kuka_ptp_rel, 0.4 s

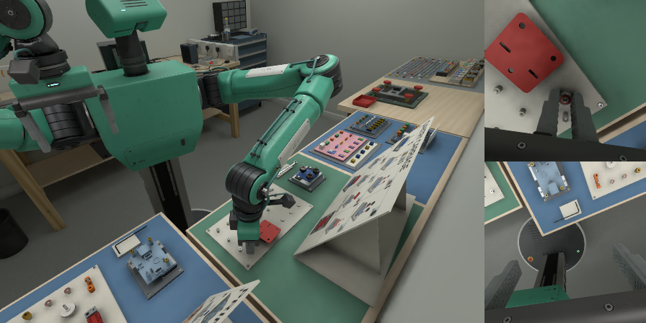R joints 125 46 -79 122 -49 106 -96, 363 -178 341, 0 0 -100, 0 -100 0, 110. L joints 105 25 -114 102 100 -70 127, 563 78 24, 0 0 -100, 82 -57 1, 14. Torso joints 556. Camera 891 -115 556, -71 40 -58, 52 85 -5

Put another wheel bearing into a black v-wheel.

R: PTP_REL {A1 -0.03, A2 -0.05, A3 -0.03, A4 0.06, A5 -0.04, A6 -0.07, A7 0.06}
L: PTP_REL {A1 4.62, A2 5.23, A3 0.69, A4 4.02, A5 2.88, A6 -2.83, A7 -1.97}
L: GRIP(0.0)
